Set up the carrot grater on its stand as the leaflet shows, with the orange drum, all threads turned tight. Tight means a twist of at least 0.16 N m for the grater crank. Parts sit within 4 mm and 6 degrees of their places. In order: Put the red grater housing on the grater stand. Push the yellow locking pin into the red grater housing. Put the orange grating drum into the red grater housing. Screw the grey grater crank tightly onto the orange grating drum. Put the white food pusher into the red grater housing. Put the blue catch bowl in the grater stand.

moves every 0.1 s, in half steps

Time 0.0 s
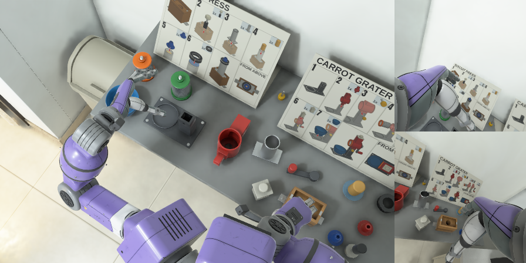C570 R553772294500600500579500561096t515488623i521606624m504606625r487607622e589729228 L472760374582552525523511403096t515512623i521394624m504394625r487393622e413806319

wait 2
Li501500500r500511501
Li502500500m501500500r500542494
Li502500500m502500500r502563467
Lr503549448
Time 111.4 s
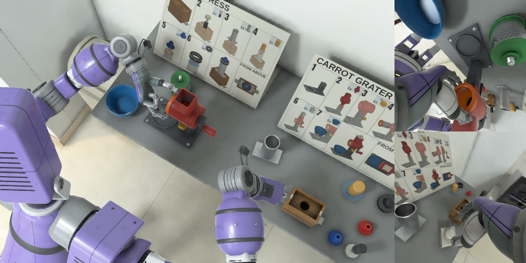C570 R548807320499598521596507472042t515519624i524576625m506576625r490540566e518763241 L479801384585500447532421552071t515499624i524412625m506413625r490457556e384803390

Rt500502500i500499500m500499500r500500501 L497500503t501502500i500497500m500498500
Rt500497500m500501500r500500501 L486500510t500507500i500492500m500489500r500501504
Rt499494501 L472500517i500491500m500489500r500501505
L458500527506500500500t500504500r500501505
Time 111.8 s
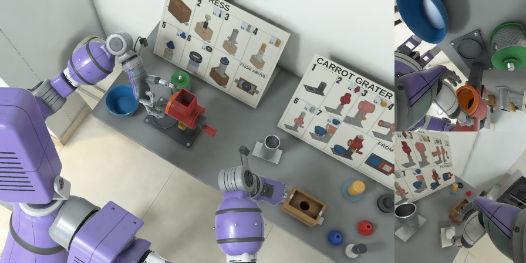C570 R548807320499598521596507472041t515519624i524575625m506575625r490540566e518763241 L475801387585500447532421552087t515505624i524403625m506403626r490458560e382803391

L449502532513502499500r500501505
L454504532522502498500t500499500r500501505
L464504527530504499500
L468504527537506499500
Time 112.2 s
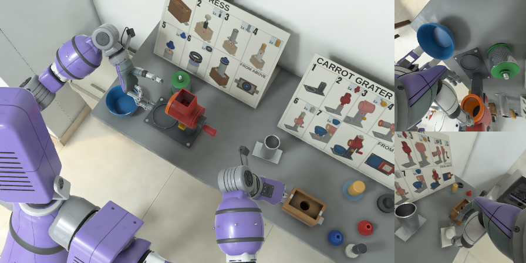C570 R548807320499598521596507472042t515518624i524575625m506575625r490540566e518763241 L465802394584509446532412535088t515505624i524402625m506401626r490460565e374802393

L471506525537506499500m501500500
L472506524537506499500
L469506525537508499500
L467506526536508501500
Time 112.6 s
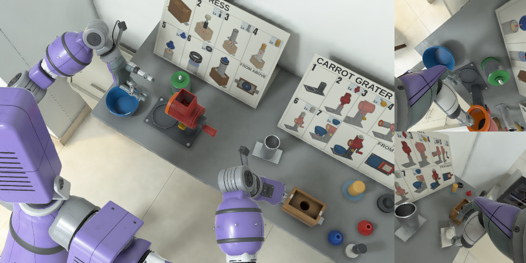C570 R548807320499598521596507472042t515518624i524575625m506575625r490540566e518763241 L458804399581524447532406507088t515504624i524402625m507402626r490459566e368798395

L467508524536508501500
L468508522533510502500
L465506523535510505500
L463506524536512505500
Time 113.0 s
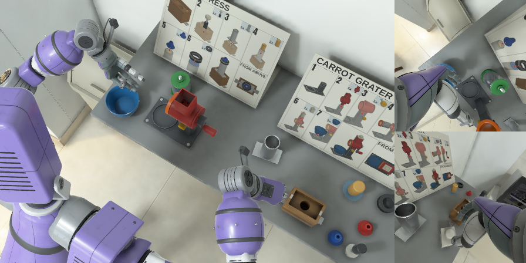C570 R548807320499598521596507472042t515518624i524575625m506575625r490540566e518763241 L451806405577540449534408479088t515504624i524402625m507402626r490459566e361795397

L464506521535512505500
L465506519535512505500
L465506519534514506500
L466504517533514508500
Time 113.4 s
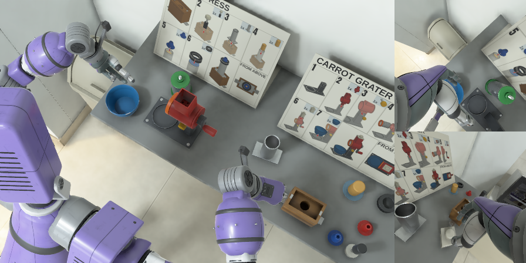C570 R548807320499598521596507472042t515518624i524575625m506575625r490540566e518763241 L443808409570556455534419452088t515504624i524402625m507402626r490459566e354793397

L465504514531514508500e466482500
L465506512533514508500e464482499
L466508511533514508500
L469510509532516510500
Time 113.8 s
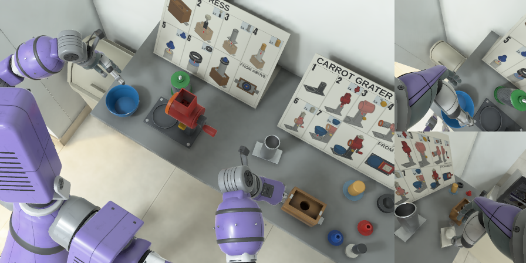C570 R548807320499598521596507472042t515518624i524575625m506575625r490540566e518763241 L435810412561570464532436430088t515504624i524402625m507402626r490459566e346789397

L471508508530516511500
L474512507530516511500
L477516504529516513500
L480520503529516513500
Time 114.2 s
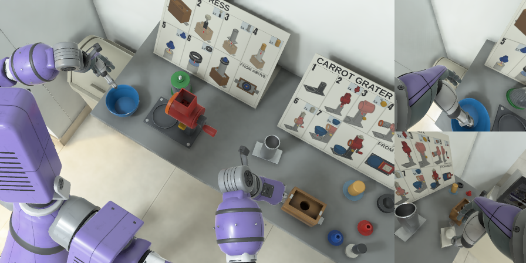C570 R548807320499598521596507472042t515518624i524575625m506575625r490540566e518763241 L429813414550583474527457414088t515504624i524402625m507402626r490459566e341788396

L483520504525516512500
L490518503520512510500
L496512500513506505500
L497506501506504502500
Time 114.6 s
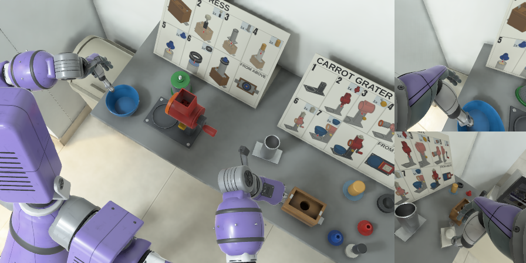C570 R548807320499598521596507472042t515518624i524575625m506575625r490540566e518763241 L426817415543588482522471407088t515504624i524402625m507402626r490459566e339788395

hold
L500500500
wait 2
R499512502 Lt500493500i500506500m500505500
R500524504 Lt500488500i500512500m500511500
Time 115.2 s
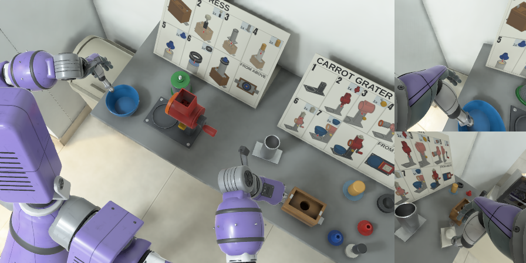C570 R548808320499598521596507472042t515518624i524575625m506575625r490540566e518763242 L426817415543589482521471407084t515503624i524404625m507403626r490459566e338788395

R502538507 Lt500488500i500512500m500512500
R499548508 Lt500488500i500512500m500512500
R498544510 Lt500488500i500512500m500512500
R499536508 Lt500489500i500512500m500512500
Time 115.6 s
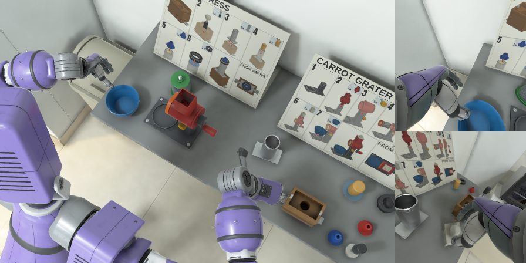C570 R548817322499598521596507472042t515518624i524575625m506575625r490540566e519766243 L426817415543589482521471407052t515487624i524420625m507419626r490459566e338788395

R500524506 Lt500490500i500512500m500512500
R501514503 Lt500491500i500505500m500506500
R500506500 Lt500498500i500505500m500506500
Rm500500501 Lt500497500
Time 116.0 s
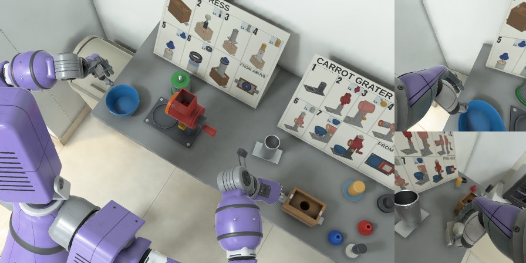C570 R548821323499598521596507472042t515518624i524575625m506575624r490540566e519767244 L426817415543588482521471407031t515476624i524431625m507430626r490459566e338788395

Li500502500
Lt500490498i499505499m499505498r500500499
Rt500503500i500498500m500498501 Lt500499500i500501500m500501500r500500501
Rt500505500i500496500m500496500 Lt500501500i500499500m500499500r500500501
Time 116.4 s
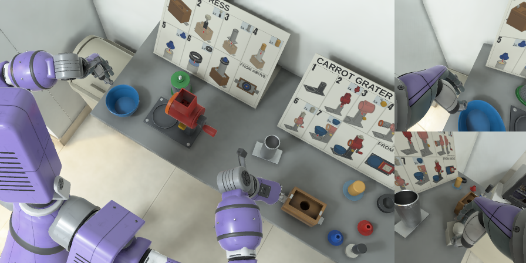C570 R548820323499598521596507472041t515519624i524575625m506575625r490540566e519767244 L426817415543588482521471407021t515471624i523435625m506435625r490459565e338788395

Rt500505500i500496500m500495500
Rt500505500i500496500m500495500
Rt500504500i500496500m500496500
Rt500499500i500496500m500496500
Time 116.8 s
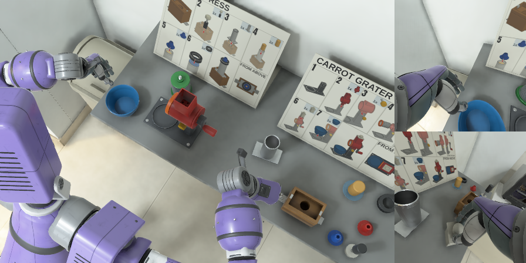C570 R548821323499598521596507472030t515524625i524570625m506569625r490540566e519767244 L426817415543589482521471407026t515474624i523433625m506433625r490459566e338788395

Ri500496500m500496500
Ri500496500m500496501
Ri500496500m500496501
Ri500496500m500496500
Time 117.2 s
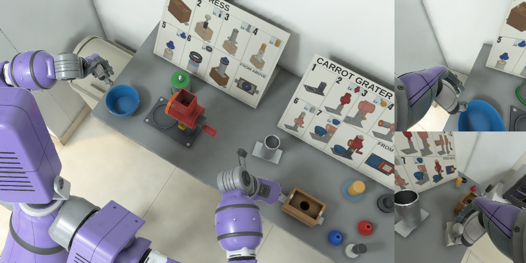C570 R548821323499598521596507472026t515522624i524565625m506563625r490540566e519767244 L426817415543589482521471407026t515474624i523433625m506433625r490459566e338788395

Ri500496500m500495500
Ri500496500m500495500
Ri500495500m500498500
Ri500495500m500502500
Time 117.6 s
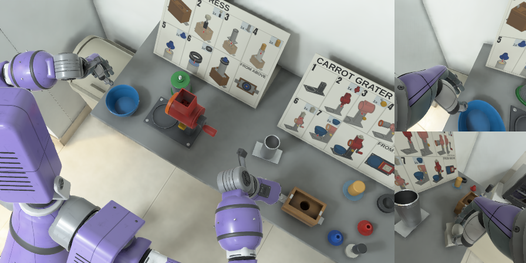C570 R548821323499598521596507472023t515521625i524560626m506559625r490540566e519767244 L426817415543589482521471407026t515474624i523433625m506433625r490459566e338788395

Rt500504500i500499500m500499500
Rt501511498i499498499m500496499r500500499
Rt501517496i499495497m500493497r500500497
Rt501517496i499493497m499493497
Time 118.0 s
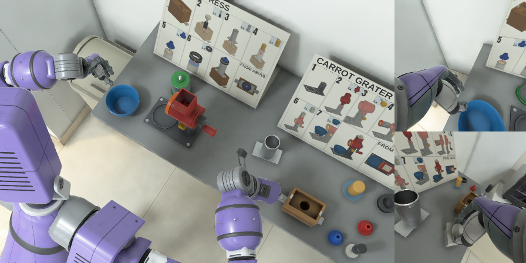C570 R548821323499598521596507472021t515523624i524560625m507558625r490540565e519767244 L426817415543589482521471407026t515474624i523433625m506433625r490459566e338788395

R500498500t501516496i499491497m499492497r500500497
R499486502r500500497
R501468503
R499450508501492498500r500500497
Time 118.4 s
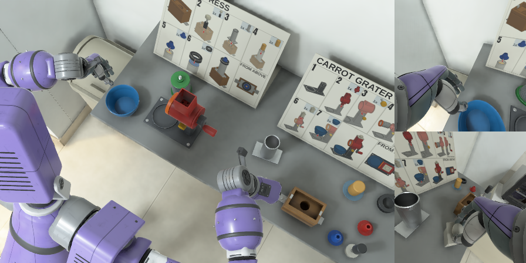C570 R548817323499598521596507472020t515524624i525559625m506558625r490540561e519767244 L426817415543589482521471407026t515474624i523433625m506433625r490459566e338788395

R496436516503482499500
R493434523503474499500r500501497
R490442531503468499500
R490450537504466500500
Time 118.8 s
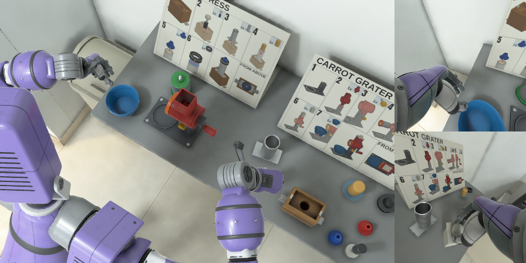C570 R546804328496597522599506491020t515524624i525559625m506558625r490541558e519765244 L426817415543589482521471407026t515474624i523433625m506433625r490459566e338788395

R491452540504464500500t501518496i497490497m500491496r500501498
R489454541505464498500e506496513
R487456544505464498500r500501499e507496515
R487458546505464498500
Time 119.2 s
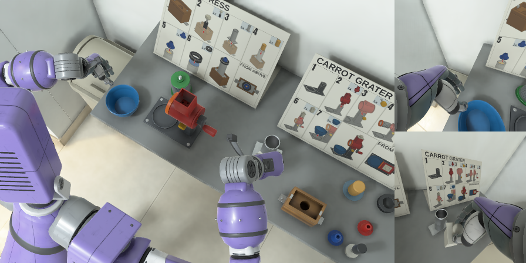C570 R544794337491597524598505518020t515524624i523559626m506558625r490542556e521765247 L426817415543589482521471407026t515474624i523433625m506433625r490459566e338788395

R487462546503464497500
R487464546503464497500t501514497i499493497m500494497
R487464546503464497500
R485464546503464497500
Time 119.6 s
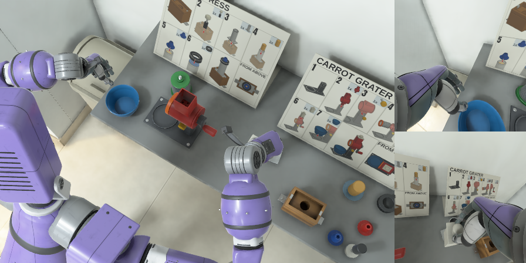C570 R541785347487597522590502544020t515523624i524559625m507558625r490543556e523766254 L426817415543589482521471407026t515474624i523433625m506433625r490459566e338788395

R483464545503464497500
R484466543503464497500
R482466540503464497500
R481468540501464496500
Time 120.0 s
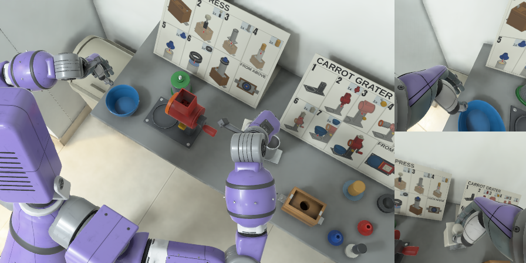C570 R537778357483596520574499568020t515523624i524559625m507558625r490543556e525767263 L426817415543589482521471407026t515474624i523433625m506433625r490459566e338788395

R479466537502464494500
R476464536502464494500
R475466533501466496500
R472464530501464496500
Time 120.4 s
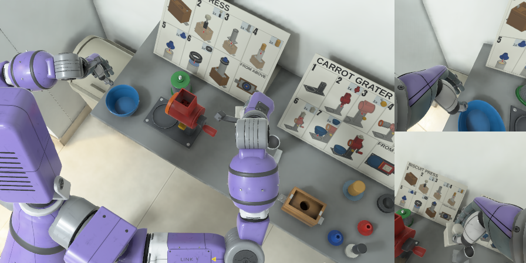C570 R532770365481597516552496585020t515523624i524559625m507558625r490543556e526766274 L426817415543589482521471407026t515474624i523433625m506433625r490459566e338788395

R468464527501464496500
R465462525500464496500
R461460524499464497500
R457458522499464497500
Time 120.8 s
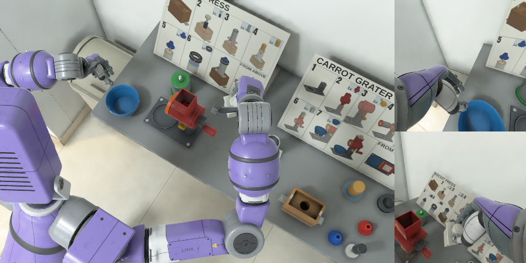C570 R524762370480598510527495596020t515523624i524559625m507558625r490543556e525764284 L426817415543589482521471407026t515474624i523433625m506433625r490459566e338788395

R452458520497464497500
R446458518497464497500e490468550
R442460517497464497500
R437464514496464499500
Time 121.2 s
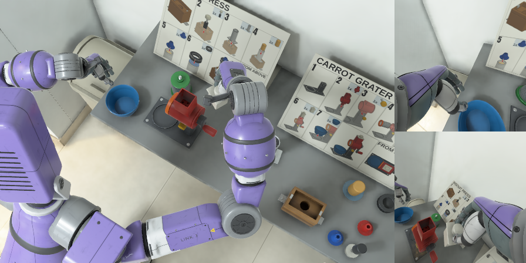C570 R512753374481598503499497600020t515523624i524559625m507558625r490543556e523757295 L426817415543589482521471407026t515474624i523433625m506433625r490459566e338788395

R430468514494464498500
R427476513492466499500
R429490512492466499500
R441510508494472500500
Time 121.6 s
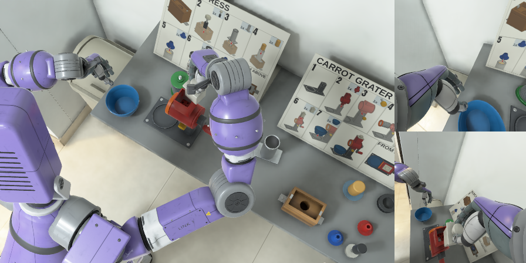C570 R497748376483598493472502596020t515523624i524559625m507558625r490543556e519753307 L426817415543589482521471407026t515474624i523433625m506433625r490459566e338788395

R457524505494480500500
R475528503496488500500
R490522503
R497514501499498502500
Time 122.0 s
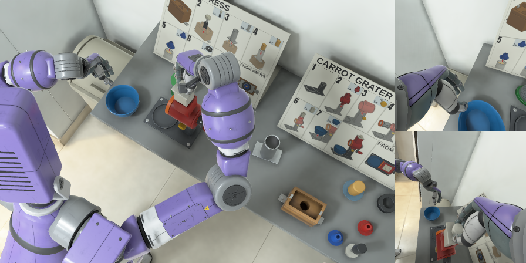C570 R491753377484598488463505593020t515523624i524559625m507558625r490543556e518756309 L426817415543589482521471407026t515474624i523433625m506433625r490459566e338788395

hold
hold
hold
hold
R499502504501498496500 L505510498
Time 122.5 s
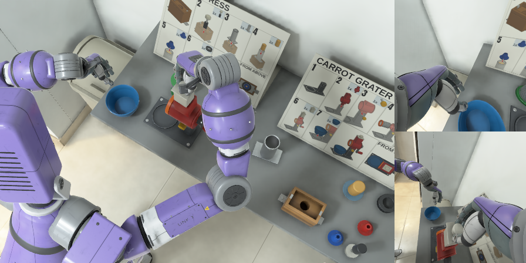C570 R491753377484598488462505592020t515523624i524559625m507558625r490543556e518756309 L426817415543589482521471407026t515474624i523433625m506433625r490459566e338788395

R497506507502494494500 L512522496
R497512507501494496500 L517534494
R500516506501496496500 L522542493500498500500
R501520503 L522540493
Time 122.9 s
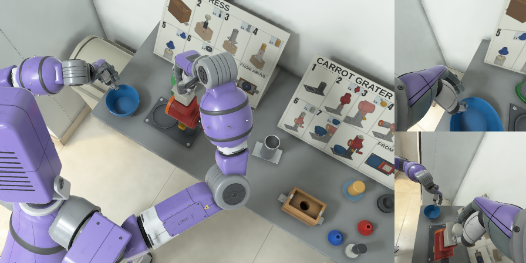C570 R490756379488599489459505591020t515523624i524559625m507558625r490543556e517757310 L431825414543589482522471407026t515474624i523433625m506433625r490459566e341792394

R500526500 L515532493
R500540500 L510520495
R500554500e510528480 L505512498
R500554500 L503506499
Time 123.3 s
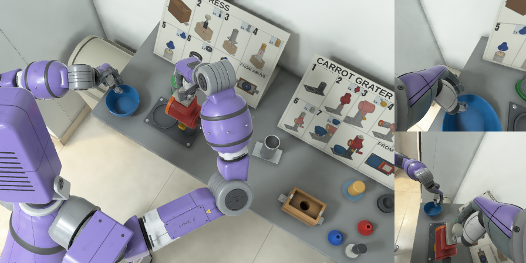C570 R490766379488599488459506591020t515523624i524559625m507558625r490543556e519762307 L433829413543589482522471407026t515474624i523433625m506433625r490459566e343795393

R500542500
R500530500
R500516500 L500500500
hold
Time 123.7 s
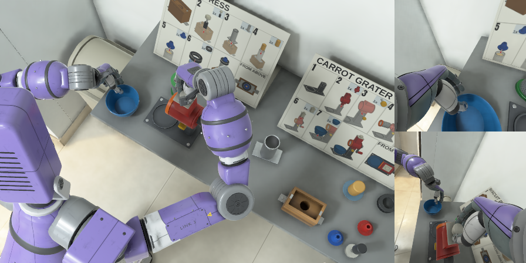C570 R490771379488599489459505591020t515523624i524559625m507558625r490543556e520766305 L433829413543588482522471407026t515474624i523433625m506433625r490459566e343795393

hold
hold
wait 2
Rt501507499i499497499m499497499 Lt500496500i500504500m500505500
Rt500501500i500499500m500499500
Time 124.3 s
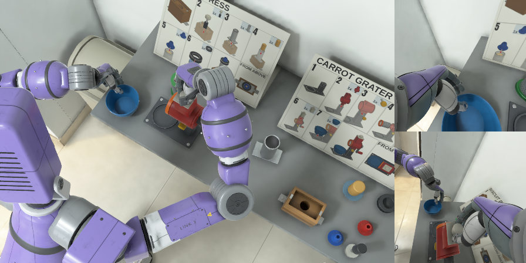C570 R490771379488599489459505591020t515523625i524559625m507558625r490543556e520766305 L433829413543588482522471407024t515473624i523434625m506434625r490459566e343795393

Rt500499500i500501500m500501500 Lt500496500i500504500m500505500
Rt500499500i500502500m501502500 Lt500496500i500505500m500505500
Rt500498500i500502500m500503500 Lm500505500
Rt500498500i500503500m500503500 Lt500497500i500505500m500505500
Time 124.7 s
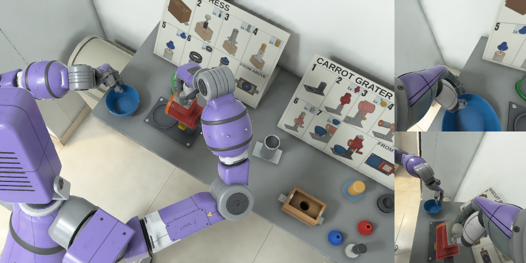C570 R490771379488599489459505591025t515521625i524562625m507560625r490543556e520766305 L433829413543588482522471407013t515468624i524440625m506441625r490459566e343795393

Rt500493500i500511500m500514500r500499504 Lt500497500i500505500m500505500
Ri500513500m500519500r500499505 Lt499496500i500505500m500505500
Rt500497500m499517499r500499505 Lt499496500i500505500m500505500
Rt500502500m499511500r500499505 Lt500496500i500505500m500504500
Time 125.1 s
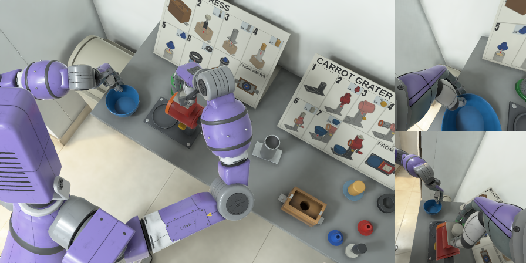C570 R490771379488599489459505591046t515515625i524574625m507578625r490541561e520766305 L433829413543588482522471407003t515464624i524445626m506447625r490459566e343795393

Rm500501500r500499505 Lt500496500i500504500
Rm500496501 Lt500497499i500501499m500502499
Rm500495501 Lt501491497i499503498m499505497r500500498
Rm500496500 Lt502486494i498505497m499507495r500500497
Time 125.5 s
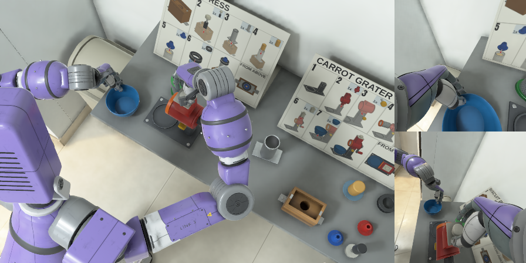C570 R490771379488599489459505591044t515518625i524575625m506578626r490540566e520766305 L433829413543589482522471407000t515462624i524449625m506448626r490459566e343795393

R500494500 L502492501t502486495m499507496r500500497
R502484501 L504476500500502500500t501486495i499506498m499508496r500500497
R503468503 L515458499498506499500r500500497
R504450506 L535444498497510497500r500500497e533478519
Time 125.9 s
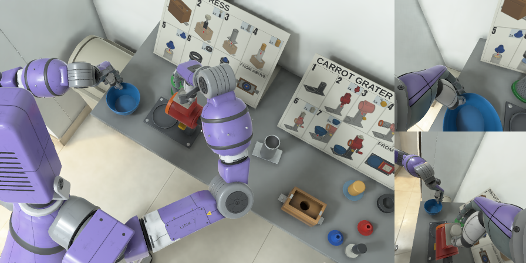C570 R491768379488599489459505591043t515518625i524575625m506575625r490540566e519764307 L434824412543588481520470407000t515461624i524449625m505449625r490459562e345793395

R504438506 L560446495498514495500r500500497e555480523
R505436504 L583460489497518497500
R504444501 L598478479499520497500r500499497
R500460500 L602496473503520499500
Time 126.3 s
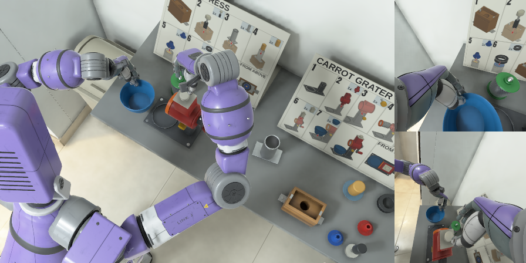C570 R491754380488599489459505591043t515518625i524575625m506575625r490540566e517756311 L451815410542587474507468405000t515461624i524449625m505449625r490459558e361791399

R500478500 L596512472504516501500
L583524474503512503500r500499499
L564528479502510501500e555504491
L535524488502506501500
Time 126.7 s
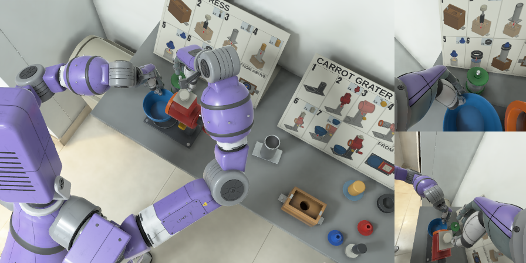C570 R492752380488599488459505591043t515518625i524575625m506575625r490540566e516754312 L469820404537588471498470405000t515462624i524449625m505449625r490458556e378792397

L513516494
L503508499
hold
hold
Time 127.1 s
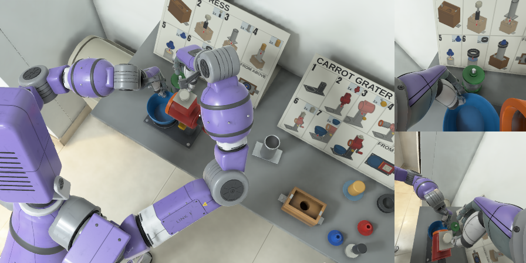C570 R491752380488599489459505591043t515518625i524575625m506575625r490540566e516754312 L471822403537588472497471404000t515462624i524449625m505449625r490458556e379793397

hold
hold
L498506499499500497500
L498510499500500496500
L497514501500500496500
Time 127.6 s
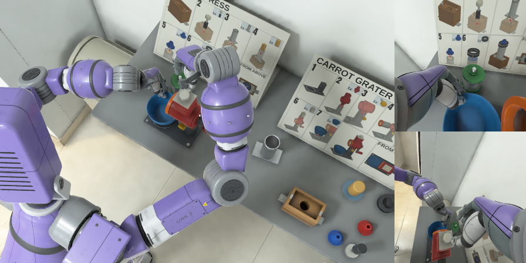C570 R491752380488599489459505591043t515518625i524575625m506575625r490540566e516754312 L471823403539588472496471404000t515462624i524449625m505449625r490458556e378794396

L497518501500500496500
L498520499
L498516499
L500512500
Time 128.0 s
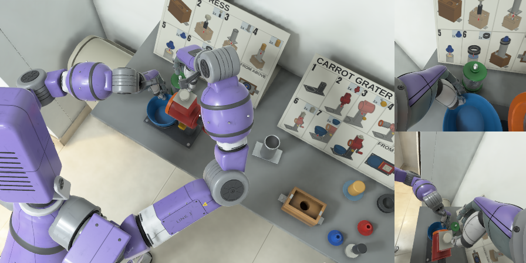C570 R491752380488599489459505591043t515518625i524575625m506575625r490540566e516754312 L470827403540587471496471405000t515462624i524449625m505449625r490458556e376796396

L500508500
L500504500
hold
hold
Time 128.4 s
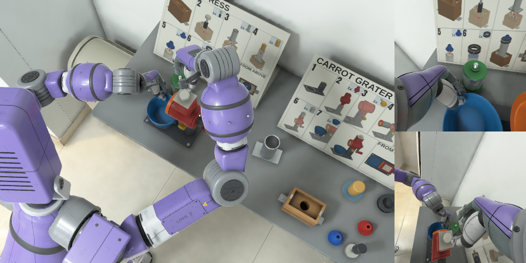C570 R491752380488599489459505591043t515518625i524575625m506575625r490540566e516754312 L470828403540587471496471405000t515462624i524449625m505449625r490458556e376797395

hold
hold
Lt500493498i499503499m500503499
Lt500501500i500501500m500501500
Li500499500m500499500
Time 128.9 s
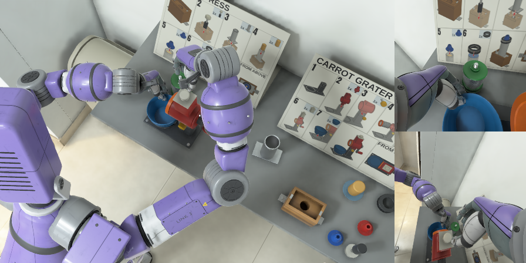C570 R491752380488599489459505591043t515518625i524575625m506575625r490540566e516754312 L470828403540587471496471405000t515463624i524449625m505449625r490458556e376797395

Lt500501500i500498500m500498500
L500500500t500501500i500497500m500497500
L499498502t500502500i500497500m500497500
L494488504t500508500i500489500m500490500r500501504
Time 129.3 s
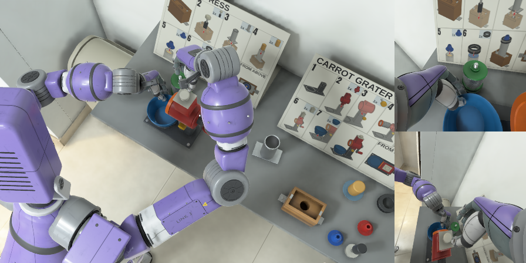C570 R491752380488599489459505591043t515518625i524575625m506575625r490540566e516754312 L470828403540587471496470405003t514465624i524447625m505446625r490458556e376797395

L489478506t500510500i500487500m500487500r500502506
L482464513t500507500m501489500r500502506
L473450520r500501505
L465446523i500498500r500500504e473468515
